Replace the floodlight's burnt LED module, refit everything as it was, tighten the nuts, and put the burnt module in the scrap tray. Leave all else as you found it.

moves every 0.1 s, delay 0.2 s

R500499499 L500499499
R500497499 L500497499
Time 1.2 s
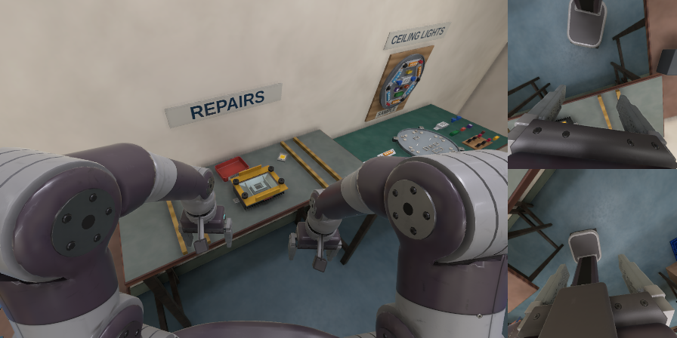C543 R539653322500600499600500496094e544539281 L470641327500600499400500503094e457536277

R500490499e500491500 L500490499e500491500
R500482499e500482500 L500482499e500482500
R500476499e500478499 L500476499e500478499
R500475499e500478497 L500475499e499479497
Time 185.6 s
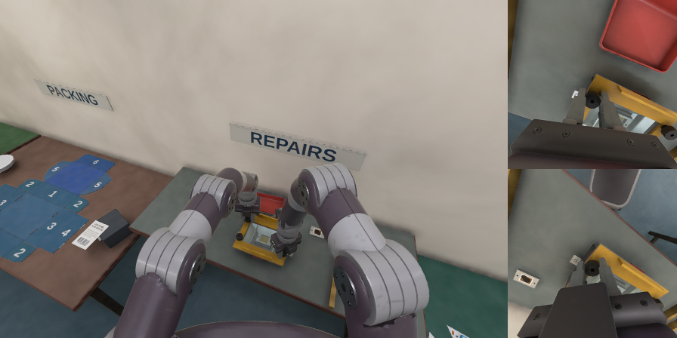C544 R527701347500600499408500460026e533579319 L494702383500600500599500489027e477600332

R500499499500500500507 L501498499501500499506
hold
hold
R500499498501491500500 L499499499500491500500
R500499499501471500500 L499499499500468500500
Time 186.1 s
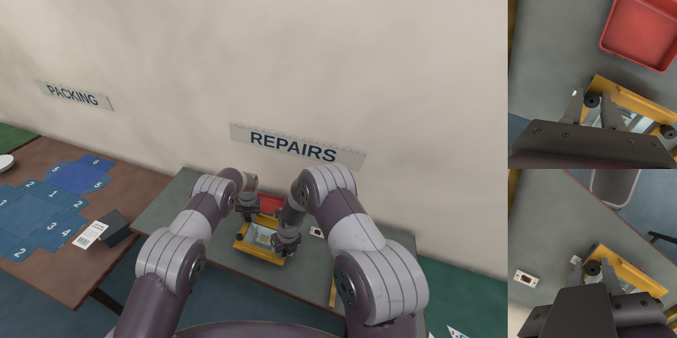C544 R527701347500600499408500460033e533579319 L494702384500600500599500489033e477599332

R500499499500456499500 L500499498500449499500
R500499499500451499500 L500499498500443499500
R500499499500449500500 L499499499500442499500
R500499499500449500500 L500499499500442500500
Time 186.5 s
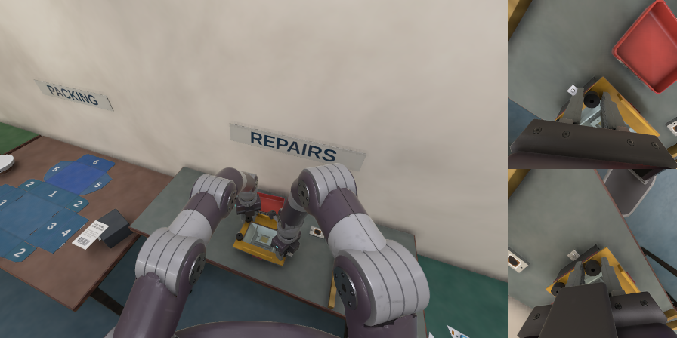C544 R527701347500600500424500435033e533579319 L494702384500600500598500522033e477599332

R500499498500450499500 L500499499500442500500
R500499498500450499500 L500499499500441499500
R500499499500450500500 L500499498500441499500
R500499499500450500500 L500499498500442499500
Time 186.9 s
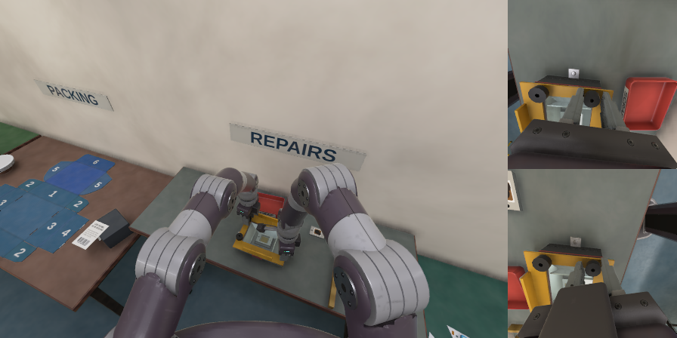C544 R528701347500600500491500400033e533579319 L494702384500600500544500590033e477599332

R500499499500450499500 L500499499500442499500
R500499499500450499500 L499498499500442499500
R499499499500450500500 L499498499500451499500
R499499499500450500500 L500499499499474500500
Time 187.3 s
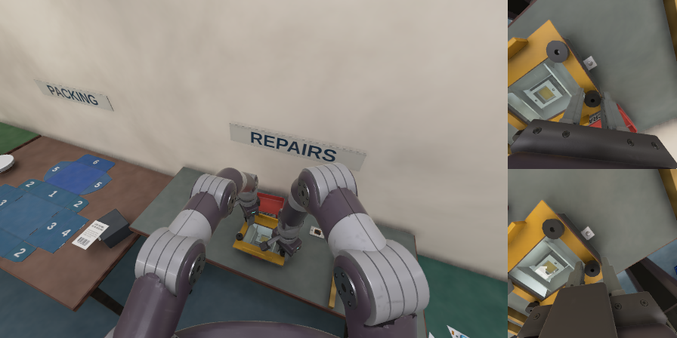C544 R528701347500600500570500429033e533579319 L494702384500600501447500585033e477599332

R500499499500457499500
R500499499500477499500 L500499499500500500500
R500499499
hold
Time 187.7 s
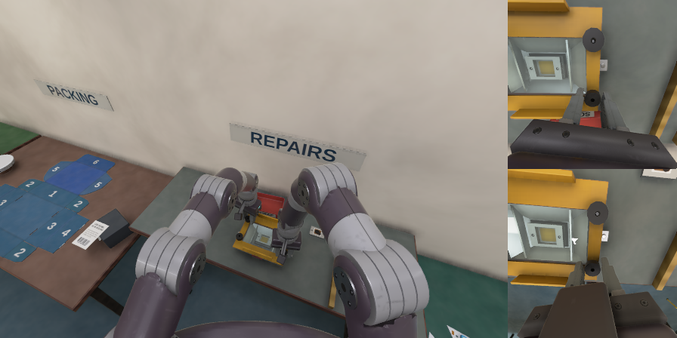C544 R527701347500600500600500494033e533579319 L494702384500600500415500553033e477599332

hold
R500499499500500500467 L500499498500500500467
hold
hold
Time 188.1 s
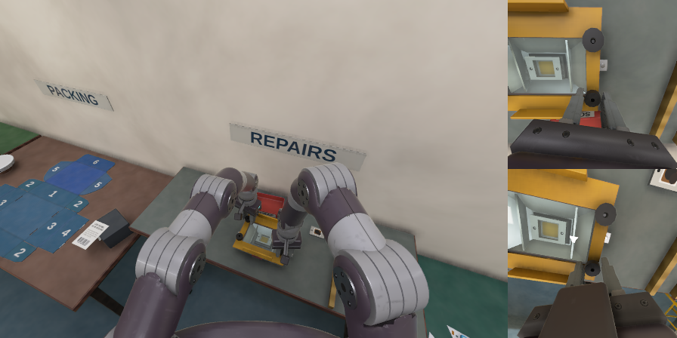C544 R527701347501600500600499499033e533579319 L494702384500600500416500553033e477599332

hold
R500499499500506500500 L500499498500505500500
R500499499500520500500 L500499498500519500500
R500499499500530501500 L500499498500531500500
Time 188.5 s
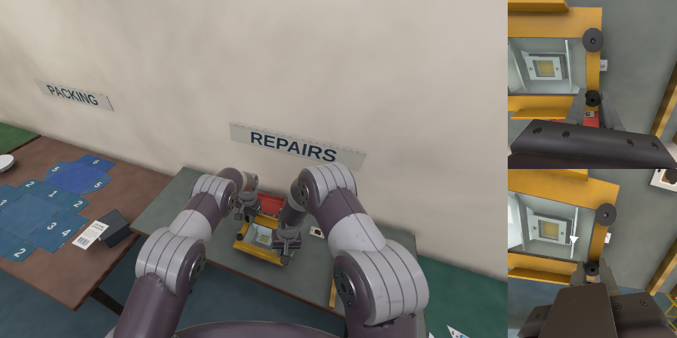C544 R527701347501600500600499498026e533579319 L494702384500600500416500554026e477599332

R500499499500534501500 L500499499500535500500
R500499499500535501500 L499499499500535500500
R500499499500535501500 L499499499500534500500
R500499499500535501500 L499499499501534501500
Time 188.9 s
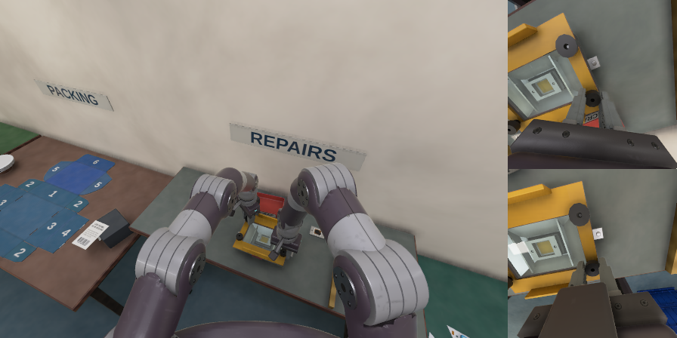C544 R528701347501600500589499454026e533579319 L494702384500600500449500586026e477599332

R500499499501535501500 L499499499501535501500
R500499499501535501500 L499499499501535501500
R500499499501535501500 L499499499501534501500
R500499499501534501500 L499499500501534501500
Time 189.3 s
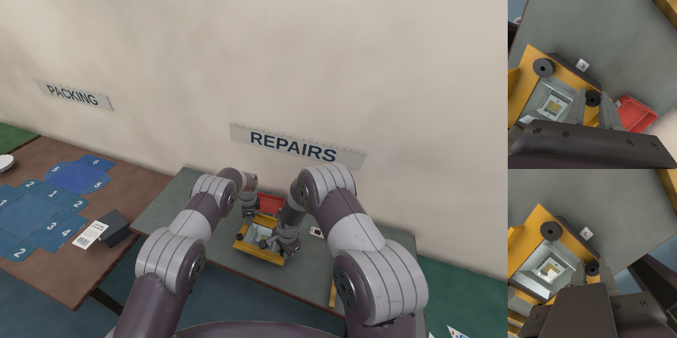C544 R527701347501600499558499419026e532579319 L494702383501600500493500600026e477599332

R500499499501534501500 L499499500501535501500
R500499499501535501500 L499499500502535501500
R500499499501535501500 L499499500502535500500
R500499499502535501500 L499499500502535500500
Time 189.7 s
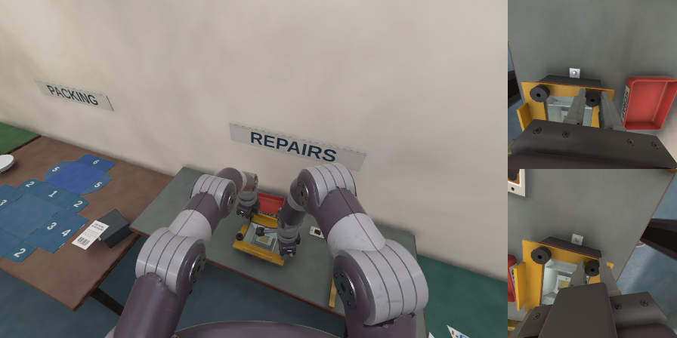C544 R527701347501600499502499400026e533579320 L494702383500600499551501586026e477599333

R500499499502535501500 L499499500502535500500
R500499499502535501500 L500499501501535500500
R500499499502535500500 L500499501501534500500
R500499499501534500500 L500499501501534500500
